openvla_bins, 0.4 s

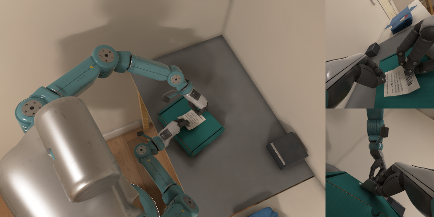R 90 63 1251, 64 -22 74, 51 -60 -62, 0, tips 15 40 123, 21 50 125, 4 53 124. L 154 15 1272, 12 49 86, -89 -33 32, 0, tips 15 -41 124, 21 -51 125, 4 -49 125. Base. Camera 1254, 0 -43 -90

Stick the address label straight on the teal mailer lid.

128 128 128 128 128 128 0 128 128 128 128 128 128 128 128 128 127 133 136 128 128 128 0 128 128 128 128 128 128 128 128 128 128 128 128
